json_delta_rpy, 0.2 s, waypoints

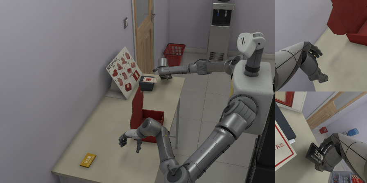R 658 -703 906, -27 -21 -94, 43 -90 8, 51, tips 13 14 134, 25 81 136, 6 81 135, -11 75 131. L 609 245 982, 12 11 -99, -97 24 -9, 76, tips 11 -5 134, 25 -97 136, 6 -97 135, -11 -97 131. Base. Camera 162 1231 2064, 31 -78 -55, -94 -34 -5

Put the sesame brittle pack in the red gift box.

{"right": {"position": {"x": -0.6, "y": 0.3, "z": 0.9}, "grip": 0.35, "thumb": {"thumb_x": 0.0, "thumb_y": 21.0, "thumb_z": -3.0}, "index": {"index_x": -2.1, "index_y": -17.0, "index_z": -4.0}, "middle": {"middle_x": -0.1, "middle_y": -3.1, "middle_z": -0.6}, "ring": {"ring_x": 0.0, "ring_y": 0.4, "ring_z": 0.0}}, "left": {"position": {"x": 0.2, "y": 0.1, "z": -0.3}, "rotation": {"roll": -0.1, "pitch": 0.0, "yaw": 0.0}, "thumb": {"thumb_x": 0.1, "thumb_y": 0.2, "thumb_z": 0.1}, "index": {"index_x": 0.0, "index_y": 0.2, "index_z": 0.0}, "ring": {"ring_x": 0.0, "ring_y": 0.3, "ring_z": -0.1}}, "base": {"forward": -0.1, "left": -0.1, "turn_left": 0.0}}
